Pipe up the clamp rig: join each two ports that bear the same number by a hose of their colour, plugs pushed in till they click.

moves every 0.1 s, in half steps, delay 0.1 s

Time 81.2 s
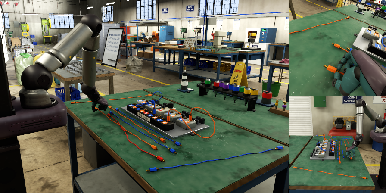C516 R425623601472592528571500570000t518535607i519556608m506544567r490541560l479540554e436495536

R544450500481470474500t501512493i502489493m500500497r500501497l500501498
R550444501479466471500t501513493i502489494
R551442499477464469500m500500497r500501497l500501498
R551440499479462468500m500501498l500501498
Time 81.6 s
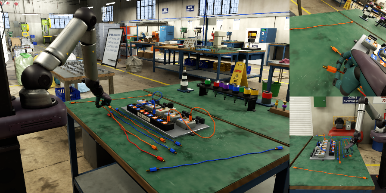C516 R433616601481597515559499581000t517537606i522553607m506544565r490542558l478541553e427486532

R551440499481462467500t503512493m500501498
R551440499482462466500
R551440499484462464500
R551440499486462465500
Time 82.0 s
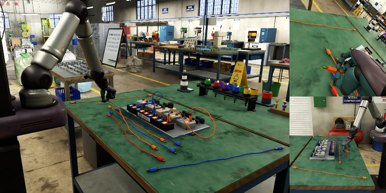C516 R441607601497600502541500591000t517537606i521554608m506545563r490542556l478542551e420480529

R551440499488464463500
R553440498491464464500
R553440498492464462500
R550442498494462461500
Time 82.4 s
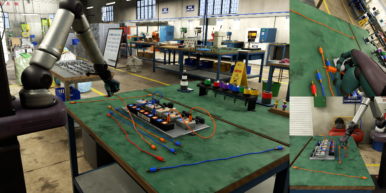C516 R450598601516599497522500598000t517537606i521554608m506545563r490542556l478542551e416476525

R552442497497462461500t504512493r499501499
R552442497498462460500
R553442498500462462500
R556446498502462462500
